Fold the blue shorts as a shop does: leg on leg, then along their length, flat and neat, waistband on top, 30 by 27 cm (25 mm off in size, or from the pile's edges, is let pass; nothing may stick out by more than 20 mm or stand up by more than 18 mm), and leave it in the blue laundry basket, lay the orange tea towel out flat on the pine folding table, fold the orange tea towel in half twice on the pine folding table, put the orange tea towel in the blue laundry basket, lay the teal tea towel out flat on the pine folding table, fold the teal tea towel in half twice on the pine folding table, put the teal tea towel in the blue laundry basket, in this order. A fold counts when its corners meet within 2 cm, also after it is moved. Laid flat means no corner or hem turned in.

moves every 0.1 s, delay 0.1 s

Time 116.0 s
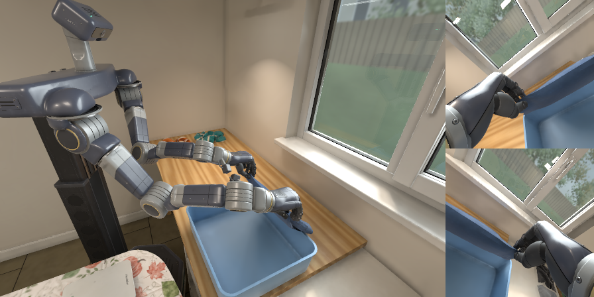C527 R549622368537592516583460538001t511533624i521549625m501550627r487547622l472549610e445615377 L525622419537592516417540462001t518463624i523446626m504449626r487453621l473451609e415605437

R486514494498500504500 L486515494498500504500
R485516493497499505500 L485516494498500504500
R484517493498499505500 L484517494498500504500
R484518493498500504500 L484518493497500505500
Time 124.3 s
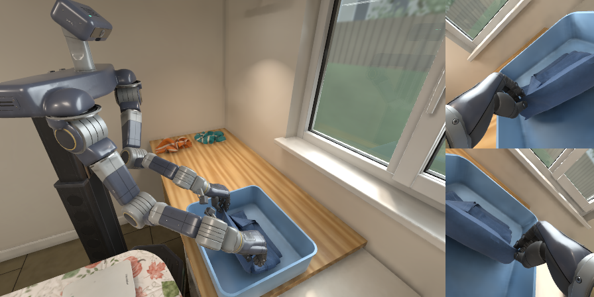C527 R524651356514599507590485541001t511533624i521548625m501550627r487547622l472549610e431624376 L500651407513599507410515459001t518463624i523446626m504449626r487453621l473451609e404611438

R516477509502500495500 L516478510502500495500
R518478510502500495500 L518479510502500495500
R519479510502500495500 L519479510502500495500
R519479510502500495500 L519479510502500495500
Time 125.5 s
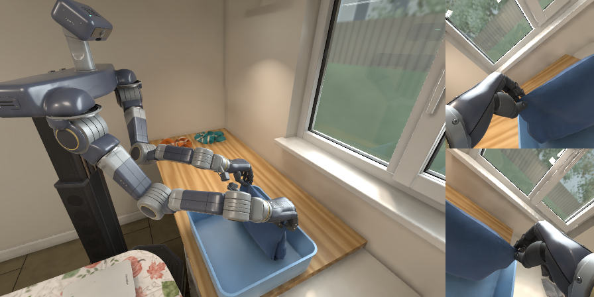C527 R549627367535592516584461538001t511533624i521548625m501550627r487547622l472549610e445615377 L526627419534592516416538461001t518463624i523446626m504449626r487453621l473451609e416605437

R511488507501500496500 L511489507501500496500
R509490506501500497500 L509491507501500497500
R505493504 L504494504501500498500
L500497502
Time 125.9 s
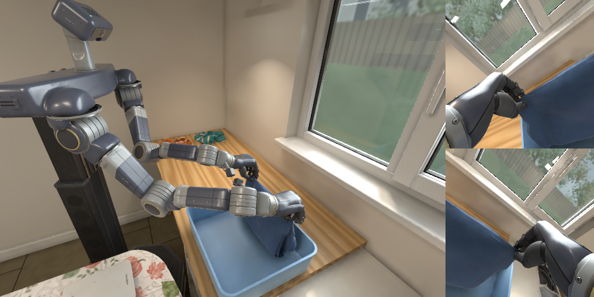C527 R554623370538591517582458538001t511533624i521548625m501550627r487547622l472549610e447613377 L530624421538591518418542462001t518463624i523446626m504449626r487453621l473451609e419604438

hold
hold
hold
hold
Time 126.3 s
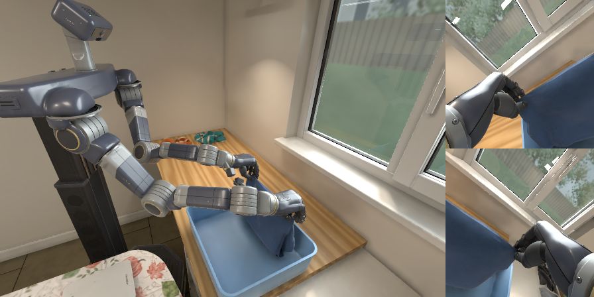C527 R554623369538591517582458538001t511533624i521548625m501550627r487547622l472549610e447613377 L530624421539591518418542462001t518463624i523446626m504449626r487453621l473451609e419604438

hold
L498499501
hold
hold
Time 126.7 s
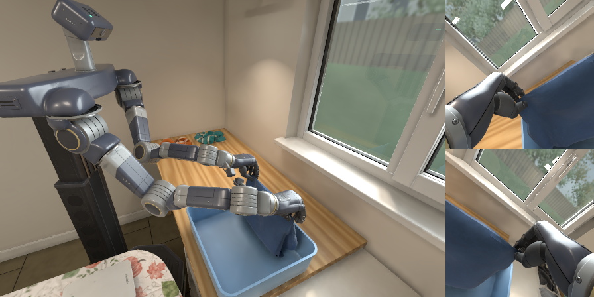C527 R554624369538591517582458538001t511533624i521548625m501550627r487547622l472549610e447613377 L530624421539591518418542462001t518463624i523446626m504449626r487453621l473451609e419604438

hold
hold
hold
hold
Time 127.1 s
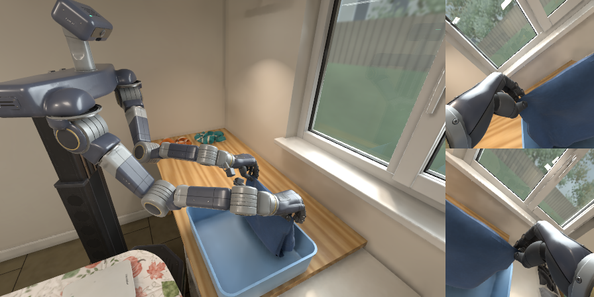C527 R554624369538591517582458538001t511533624i521548625m501550627r487547622l472549610e447613377 L530624421539591518418542462001t518463624i523446626m504449626r487453621l473451609e419604438

hold
hold
hold
hold
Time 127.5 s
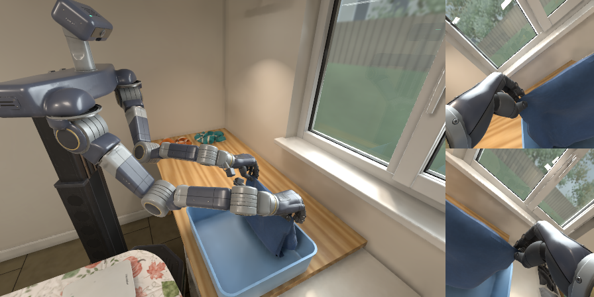C527 R554624369538591517582458538001t511533624i521548625m501550627r487547622l472549610e447613377 L530624421539591518418542462001t518463624i523446626m504449626r487453621l473451609e419604438

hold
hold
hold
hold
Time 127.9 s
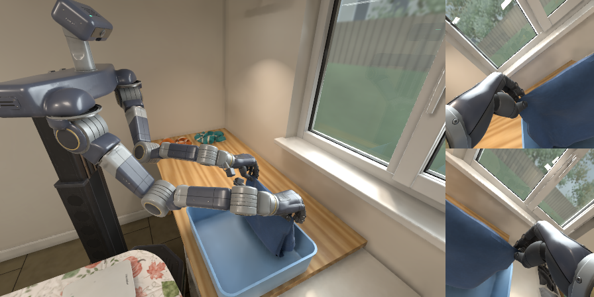C527 R554624369538591517582458538001t511533624i521548625m501550627r487547622l472549610e447613377 L530624421539591518418542462001t518463624i523446626m504449626r487453621l473451609e419604438

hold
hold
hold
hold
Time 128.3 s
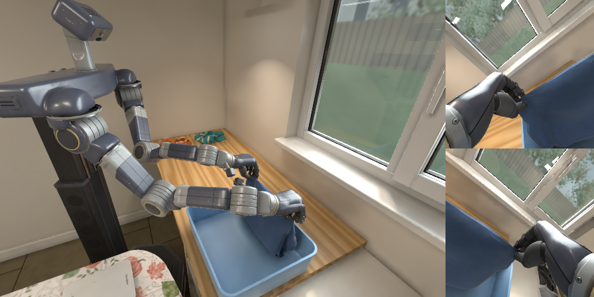C527 R554624369538591517582458538001t511533624i521548625m501550627r487547622l472549610e447613377 L530624421539591518418542462001t518463624i523446626m504449626r487453621l473451609e419604438

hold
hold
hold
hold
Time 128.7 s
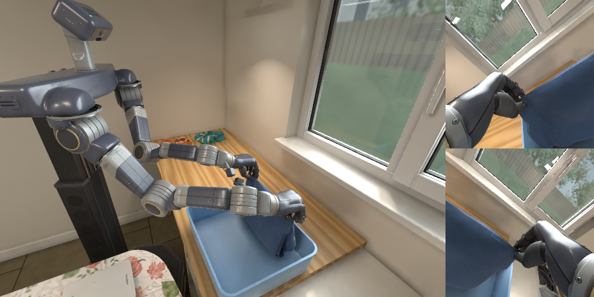C527 R554624369538591517582458538001t511533624i521548625m501550627r487547622l472549610e447613377 L530624421539591518418542462001t518463624i523446626m504449626r487453621l473451609e419604438

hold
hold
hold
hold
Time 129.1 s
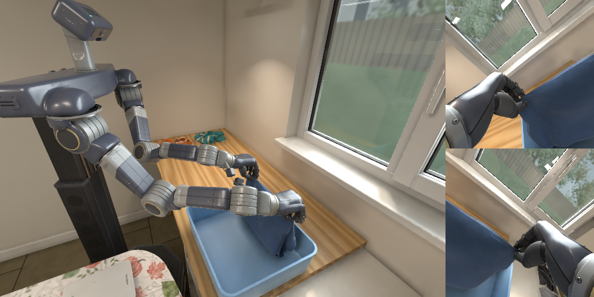C527 R554624369538591517582458538001t511533624i521548625m501550627r487547622l472549610e447613377 L530624421539591518418542462001t518463624i523446626m504449626r487453621l473451609e419604438

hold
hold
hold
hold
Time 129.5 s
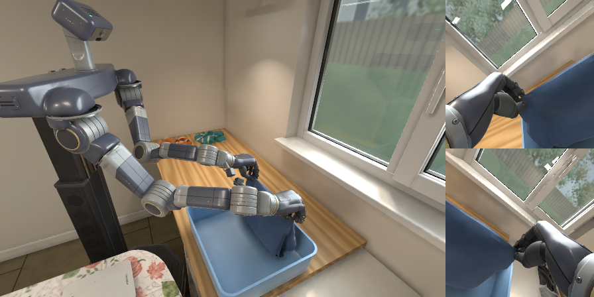C527 R554624369538591517582458538001t511533624i521548625m501550627r487547622l472549610e447613377 L530624421539591518418542462001t518463624i523446626m504449626r487453621l473451609e419604438

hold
R501499502501500499500 L501499503
R505498504 L505498505500500499500
R508498506501500498500 L508498506501500498500
R509497506 L509498506501500498500
R510498506500500498500 L510498507501500498500
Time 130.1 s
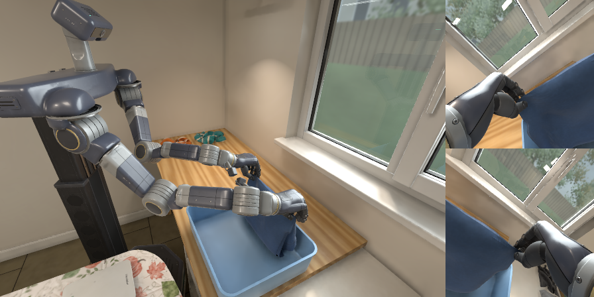C527 R557624371540590519582456537001t511533624i521548625m501550627r487547622l472549610e449612378 L533623422540590518418544463001t518463624i523446626m504449626r487453621l473451609e421604439

R511498507501500497500 L510498507501500498500
R511497507 L511498507501500498500
R511497506501500498500 L511498507501500497500
R510498506501500497500 L510498507
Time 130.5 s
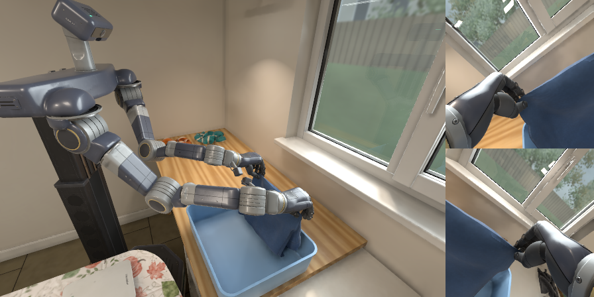C527 R563623373542588520580453537001t511533624i521548625m501550627r487547622l472549610e452609378 L539623425543588520420547463001t518463624i523446626m504449626r487453621l473451609e425602440

R509497506 L509498506500500498500
R507497505500500498500 L507498506501500498500
R506498504 L505498504
L503498503500500499500
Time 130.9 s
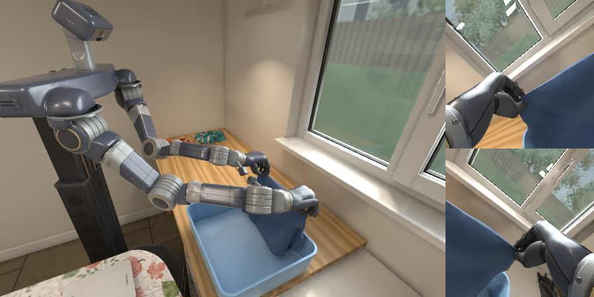C527 R567623375545587521579450537001t511533624i521548625m501550627r487547622l472549610e454607378 L543623427545587521421549464001t518463624i523446626m504449626r487453621l473451609e428601442

R499498501
R498498501
hold
hold
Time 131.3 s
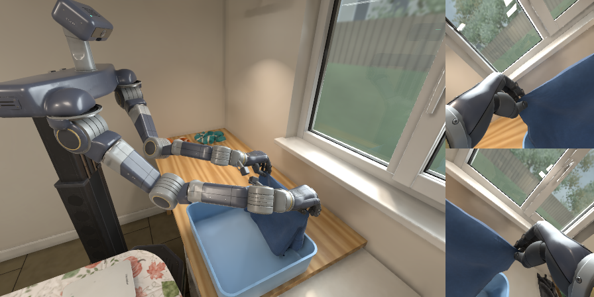C527 R568623376545587521579450537001t511533624i521548625m501550627r487547622l472549610e454607378 L544623427545587521421550464001t518463624i523446626m504449626r487453621l473451609e428601442

hold
hold
hold
hold
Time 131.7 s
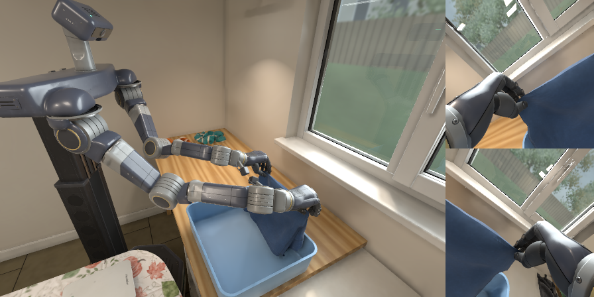C527 R568623376545587521579450537001t511533624i521548625m501550627r487547622l472549610e454607378 L544623427545587521421550464001t518463624i523446626m504449626r487453621l473451609e428601442

R499495503501500499500 L498495503500503500500
R500491504 L499492505500506499500
R500489505 L500490506500507498500
R500489506500500499500 L500490507500508499500
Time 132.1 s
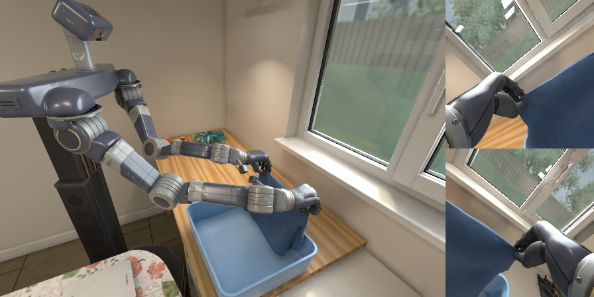C527 R568621376546586521578449536001t511533624i521548625m501550628r487547622l472549610e454606379 L545621428547586518420550468001t518463624i523446626m504449626r487453621l473451609e426604443

R501490507500500498500 L501490507501510499500
R502491506 L501491507501510499500e496504501
R502493506501500499500 L501493507500510499500e497503501
R501494505 L502494506500509498500e499503502
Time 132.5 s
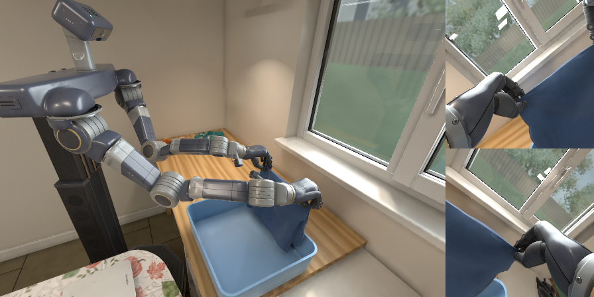C527 R570617379547585522578448536001t511533624i521548625m501550628r487547622l472549610e455605379 L546617430550586512416552481000t519463624i523446626m504449626r487453621l473451609e424606443

R500495504500500499500 L501495505500508498500e501503503
R500496503 L500496504500506499500
hold
L499498501500501500500
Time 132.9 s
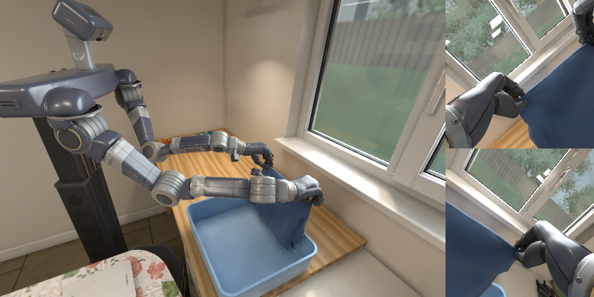C527 R571616380548585522577447536001t511533624i521548625m501550628r487547622l472549610e456605380 L547616432553585507416553490000t519463624i523446626m504449626r487453621l473451609e424607444

hold
hold
hold
hold
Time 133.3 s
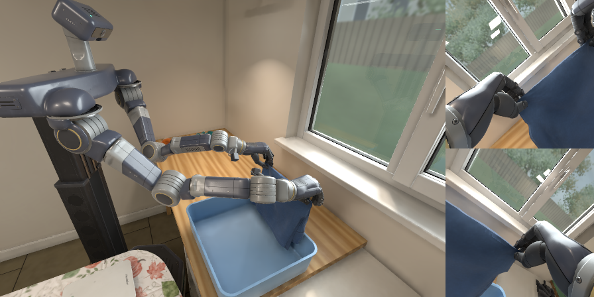C527 R571616380548585522577447536001t511533624i521548625m501550628r487547622l472549610e456605380 L547616432552585507416553490000t519463624i523446626m504449626r487453621l473451609e424607444

hold
R498498501
hold
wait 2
R497503500 L497503500
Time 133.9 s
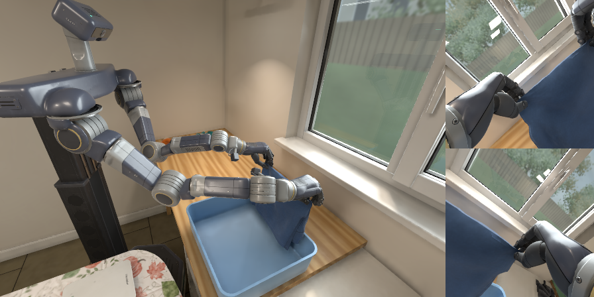C527 R571616380548585522577447536001t511533624i521548625m501550628r487547622l472549610e456605380 L547616432552585507416553490000t519463624i523446626m504449626r487453621l473451609e424607444

R495507498500500501500 L495507498499500501500
R493506496499500502500 L492507497499500502500
R491503494499500502500 L490505496500499502500
R488502493499500502500 L488503494500499502500
